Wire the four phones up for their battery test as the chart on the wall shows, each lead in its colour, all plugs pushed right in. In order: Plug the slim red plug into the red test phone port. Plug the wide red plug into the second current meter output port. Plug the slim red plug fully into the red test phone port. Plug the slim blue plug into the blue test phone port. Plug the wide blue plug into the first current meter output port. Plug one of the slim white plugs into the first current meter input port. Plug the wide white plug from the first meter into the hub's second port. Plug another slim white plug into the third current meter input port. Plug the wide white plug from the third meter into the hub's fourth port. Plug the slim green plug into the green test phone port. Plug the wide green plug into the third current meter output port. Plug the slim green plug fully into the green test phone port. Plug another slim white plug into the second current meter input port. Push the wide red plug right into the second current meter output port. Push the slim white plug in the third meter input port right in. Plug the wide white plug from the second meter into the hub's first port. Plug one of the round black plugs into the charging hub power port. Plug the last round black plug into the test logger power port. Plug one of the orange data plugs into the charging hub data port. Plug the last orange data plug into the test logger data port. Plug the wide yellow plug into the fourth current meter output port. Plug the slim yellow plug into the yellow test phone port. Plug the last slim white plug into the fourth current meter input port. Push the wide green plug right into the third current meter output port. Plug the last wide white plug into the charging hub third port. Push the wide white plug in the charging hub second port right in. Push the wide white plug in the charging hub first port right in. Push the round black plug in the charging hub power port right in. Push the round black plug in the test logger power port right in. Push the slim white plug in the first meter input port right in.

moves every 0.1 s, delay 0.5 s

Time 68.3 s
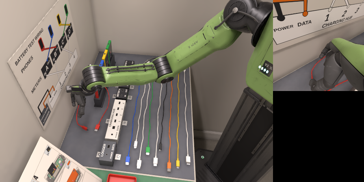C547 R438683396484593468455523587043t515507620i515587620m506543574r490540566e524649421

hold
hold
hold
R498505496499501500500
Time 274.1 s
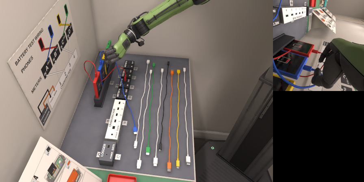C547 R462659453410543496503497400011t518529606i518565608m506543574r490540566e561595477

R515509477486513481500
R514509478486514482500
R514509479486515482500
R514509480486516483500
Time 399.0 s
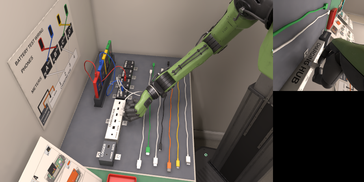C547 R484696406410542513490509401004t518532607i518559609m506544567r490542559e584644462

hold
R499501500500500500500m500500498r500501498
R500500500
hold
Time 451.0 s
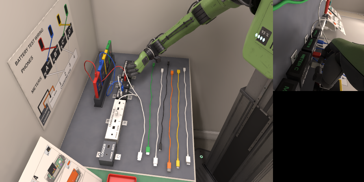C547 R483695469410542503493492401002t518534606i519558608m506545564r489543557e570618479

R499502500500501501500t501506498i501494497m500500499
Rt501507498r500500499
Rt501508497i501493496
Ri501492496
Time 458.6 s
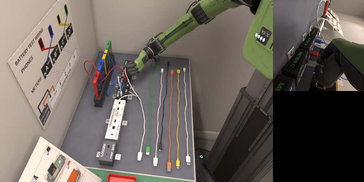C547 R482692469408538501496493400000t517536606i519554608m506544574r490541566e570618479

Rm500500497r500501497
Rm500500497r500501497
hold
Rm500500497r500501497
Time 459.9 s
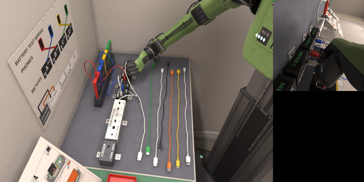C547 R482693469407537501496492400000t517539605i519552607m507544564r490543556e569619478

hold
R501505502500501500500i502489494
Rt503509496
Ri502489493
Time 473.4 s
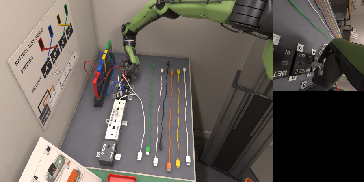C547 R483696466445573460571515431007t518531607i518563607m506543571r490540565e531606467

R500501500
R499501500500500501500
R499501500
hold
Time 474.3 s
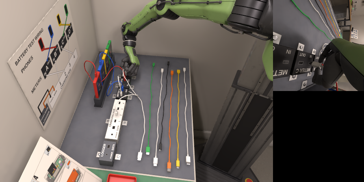C547 R483696466445573459571516431007t518531607i518563607m506543574r490540566e531607467

hold
Rt500503500i500495500
Rt500498499i500499499
Rt500502498i501496498
Rt500506496i501493496m500500497r500500497
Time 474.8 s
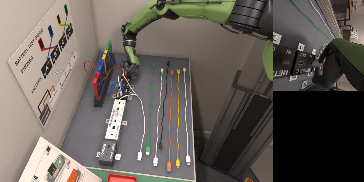C547 R483696466445573460571516431007t518531607i518563607m506543574r490540566e531607467

Rt501508496i502492496
Rm500500497r500500497
Rt501507497i501493497m500500497r500500497
Rm500500497
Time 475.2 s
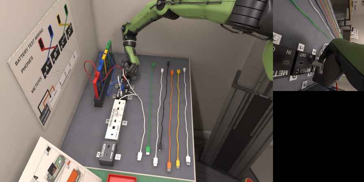C547 R483696466445573460571516431003t518533607i518559609m506543574r490540566e531607467

Rm500500497r500500497
Rt501507497i502492496m500500497r500501497
hold
R506497501499499498500m500500497r500501498
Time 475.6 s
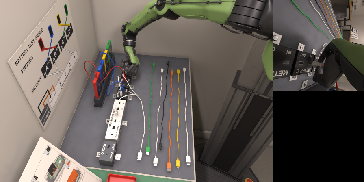C547 R483696466445573460571516431001t518535605i519557607m506543571r490540563e531607467

R516491502496499494500
R528487502492500488500m500501497r500501498
R539485499487502483500
R543486494483504480500
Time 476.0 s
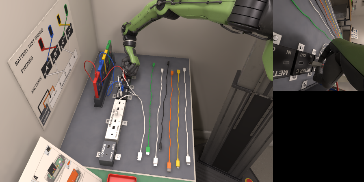C547 R483696466445573460571516431001t518535605i519557608m506543567r490541559e531607467

R540488488482506480500m500501499r500501499
R536492481482506480500
R532495473482505479500
R527500465482504478500
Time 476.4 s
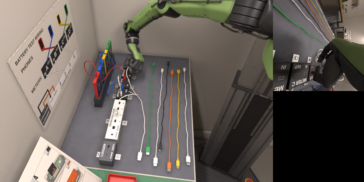C547 R492692467454575453572501431001t518535606i520557608m506544564r490542557e532605469

R521503457483503478500
R515505449485502479500
R508505443487501481500
R503504440489500483500
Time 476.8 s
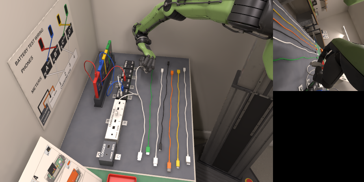C547 R509688460471572437560463430001t518535606i520557608m506545562r490543555e538610471

R500502440491499485500
R498499440494499487500
R496497441495498489500
R496495449496498491500
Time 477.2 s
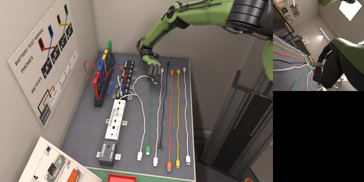C547 R518689440490561422540431440001t518535606i520557608m506545562r490543555e543618469

R496496463498499494500
R497497479500500497500
R499498491500500499500
hold
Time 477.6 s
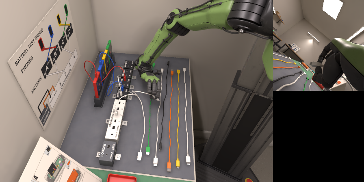C547 R518689414503552415525417450001t518535606i520557608m506545562r490543555e542623465

hold
hold
R500498501e501498500
R500492501e501492500
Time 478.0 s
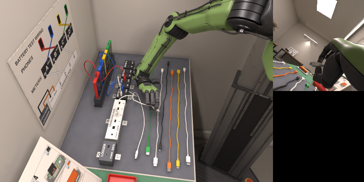C547 R517688400509549414519414453001t518535606i520557608m506545562r490543555e540625462

R501484500e501484500
R501477499e499478500
R501472500e498475500
R500471500e497475500
R500473500e498476500
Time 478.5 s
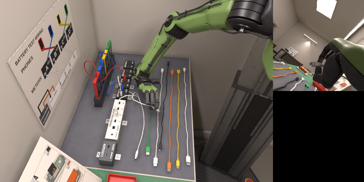C547 R517687400509549413519414453001t518535606i520557608m506545562r490543555e540625462

R500475500e500478500
R501476500e500478500
R501480500e502480500
R501486500e503485500
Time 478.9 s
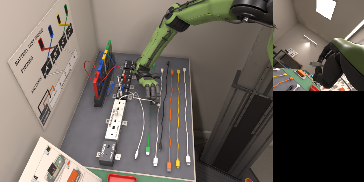C547 R517677400510549413519414453001t518535606i520557608m506545562r490543555e540617462

hold
hold
R499501500
hold
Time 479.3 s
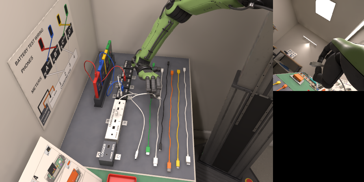C547 R517667400510549413519414453001t518535606i520557608m506545562r490543555e540606462

hold
B500500499
B500500492
B500500478
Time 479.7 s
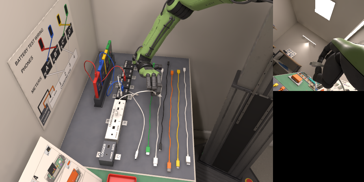C547 R517665400509549413519414453001t518535606i520557608m506545562r490543555e541602462

B500500461
R501500502 B500500447
B500500437
B500500432
B500500431
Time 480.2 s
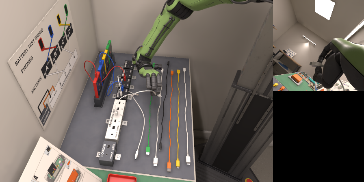C547 R517665401508549413518414453001t518535606i520557608m506545562r490543555e541603463

B500500436
B500500445
B500500459
B500500475
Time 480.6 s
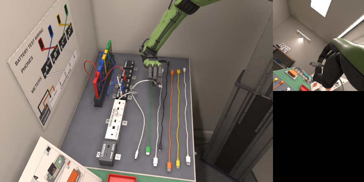C547 R518665416496549413511414450001t518535606i520557608m506545562r490543555e551602474

hold
R499500498t502507497
hold
hold
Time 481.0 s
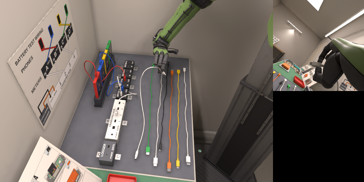C547 R524665436479549415502414449001t518535606i520557608m506545562r490543555e567602486

hold
R494504504505501503500
R487508509510502507500
R479512515515503510500
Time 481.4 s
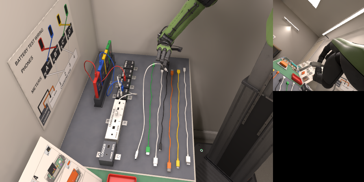C547 R526665440475549417499414449001t518535606i520557608m506545562r490543555e572603488

R473516519520504513500
R471517522522504515500
R472517524522503515500
R473516525522502515500
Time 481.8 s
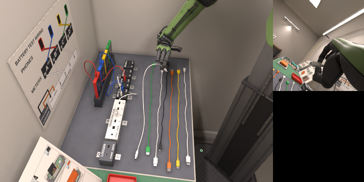C547 R525666440474551418501415447001t518535606i520557608m506545562r490543555e571602489

R473515525523502515500
R474515524523502515500
R476516524523502515500
R480520522523503515500
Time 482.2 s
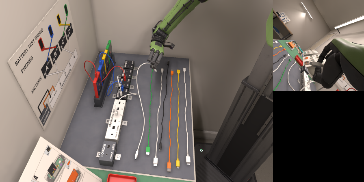C547 R514672448460565435511433426001t518535606i520557608m506545562r490543555e566598490

R485523518521504514500
R489522509514506510500
R492519501506508506500
R496511498502506503500
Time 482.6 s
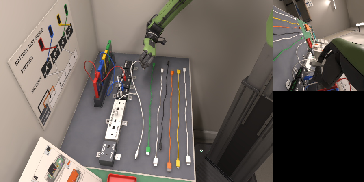C547 R502679460443572460521465409001t518535606i520557608m506545562r490543555e561593492

R499504499
hold
hold
R493506499499504502500
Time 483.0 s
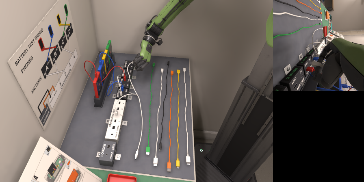C547 R494688468428567483519496402001t518535606i520557608m506545562r490543555e562595491

R486511499500507504500
R485511500501507504500
R487508500501505503500
R489505500501504502500
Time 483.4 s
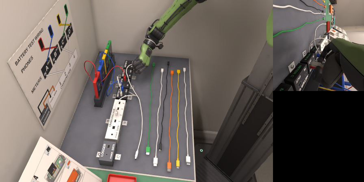C547 R493690468425566489514498401001t518535606i520557608m506545562r490543555e564598489

R490503501501503501500
R490501501501503501500
R491500501501503501500
R493500501501502501500
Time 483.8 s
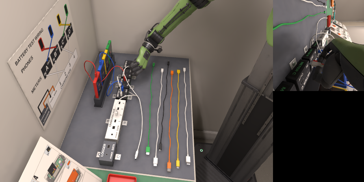C547 R488694468422562495506499400001t518535606i520557608m506545562r490543555e564604486

R495500500
R497500500500501501500
hold
R498500500
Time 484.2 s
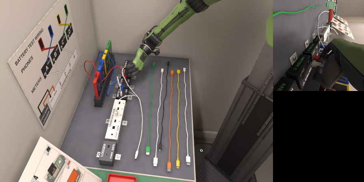C547 R484695469420561499501500400001t518535606i520557608m506545562r490543555e563607483

hold
hold
R499500501498500503500
R500500502495499505500
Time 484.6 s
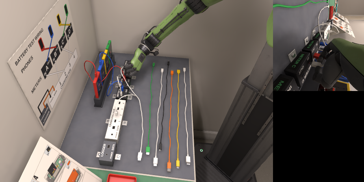C547 R482695469420560501499501400001t518535606i520557608m506545562r490543555e562607483

R501500501495499506500
R500500501496500505500
R500499500
hold
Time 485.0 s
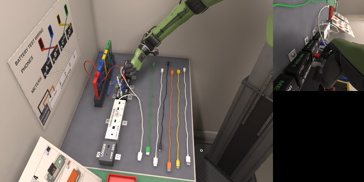C547 R482695469420559501499500400001t518535606i520557608m506545562r490543555e562607482

hold
hold
R501501501499501500500
R502501501499501499500
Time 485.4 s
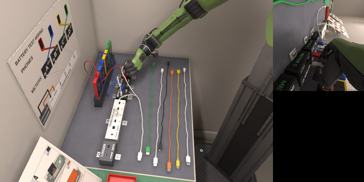C547 R482695470415553496501494400001t518535606i520557608m506545562r490543555e561612478

R502501500
R501501500500501500500
R500501500
R499501499
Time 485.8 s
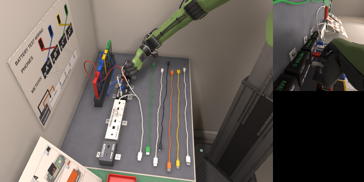C547 R482694470415553496501493400001t518535606i520557608m506545562r490543555e561612478

hold
R500501500
R501501501
R502501501
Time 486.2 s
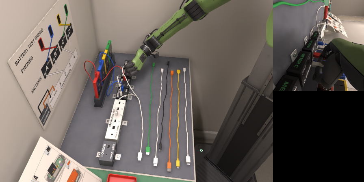C547 R482695470415553496499492400001t518535606i520557608m506545562r490543555e561612478

hold
hold
R500501500
R499501500
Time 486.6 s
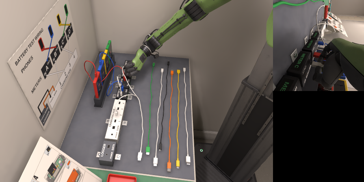C547 R482695470415553496499492400001t518535606i520557608m506545562r490543555e561613477

R499501500500501500500
R500502500
hold
hold
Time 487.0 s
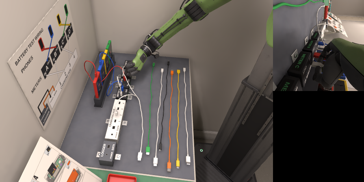C547 R483695470415553496499492400001t518535606i520557608m506545562r490543555e561613477

hold
Rt503513494i501488493m500500501r500500501
R500502500501500501500t504519489i503482488
Rt504520488
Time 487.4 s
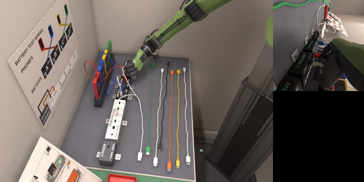C547 R482696470415553497499492400001t518535606i520557608m506545562r490543555e561613477

R500502500i504481488
R499503500500501501500t504520488
Rm500500499
R499503500500501501500
hold
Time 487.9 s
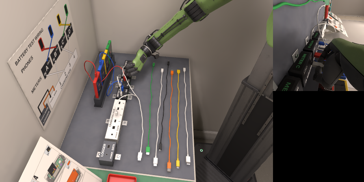C547 R482696470415553497499493400001t518535605i519557608m506545563r490543556e561613477

R500504499
hold
R501504499
R501504500
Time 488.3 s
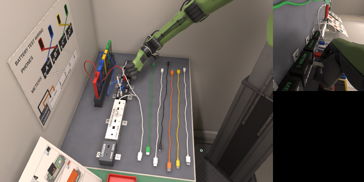C547 R482696470414552498498493400001t518535605i518557608m506545563r490543556e561614476

R501504501500501501500
R500505501
hold
R501505501501501500500
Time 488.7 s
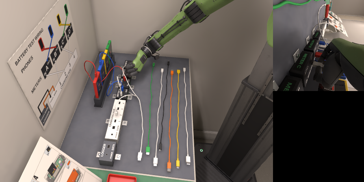C547 R482696470414551498498493400001t517535605i518557608m506545562r490543556e561614476

hold
hold
hold
hold
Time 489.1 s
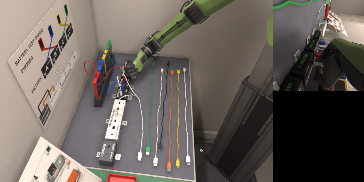C547 R482697470413550498498492400001t517536605i518557608m506545562r490543556e561615475

hold
R501505500
hold
R501506501501501501500
R500506501
R500505501
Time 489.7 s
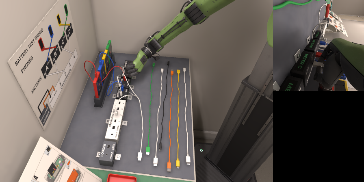C547 R482697470413550498498493400001t516536605i518557608m506545562r490543556e561615475

R501505500500501500500
hold
R501506501500501500500
hold
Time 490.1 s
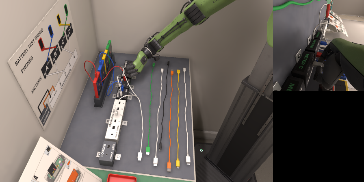C547 R482697470413549499498493400001t517536605i518557608m506545562r490543556e561616474

R501506501501502500500t504519489i505480486r500500499
R501507501
hold
hold
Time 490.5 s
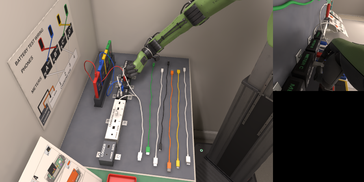C547 R482697470413549499497493400001t516536605i518557608m506545562r490543556e560616474

hold
R499504501500500500500t502510495i502489494
R498503501t501500500i500499500
Rt500498500i500501500
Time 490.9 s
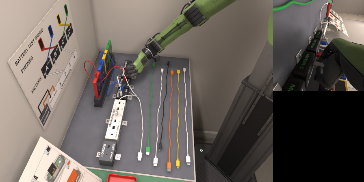C547 R482698470412548500496494400000t515536605i518557608m506545562r490543555e560616473

R500503501t500497500i499503500
R502503500500499500500t500497500i500503500
R504502500
R506499500499498500500t500501500
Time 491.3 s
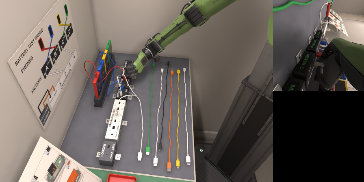C547 R482698470412548500496493400001t515536605i518557608m506545562r490543555e560617472

R508495500499497500500t500501500
R510492500499495499500
R510491500498495499500t501500500i500501499m500499504r500499504
R507493500t502499501m500498507r500499505
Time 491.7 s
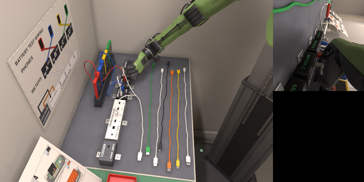C547 R483698470412548499497493400005t515533605i518560609m506545562r490543555e561617473

Rm500499508r500499505
Rm500499507r500499506
Ri500499500m500500505r500499505
Rr500499504
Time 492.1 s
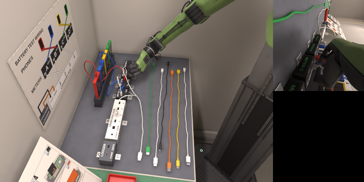C547 R486696470413549493503491400005t515533605i518561609m506545562r490543555e562615475

Rr500499502
R505500496499498499500t500494501i499506500m500500501
R513499488496496496500i499506500r500500501
R519499477493496490500t500495500
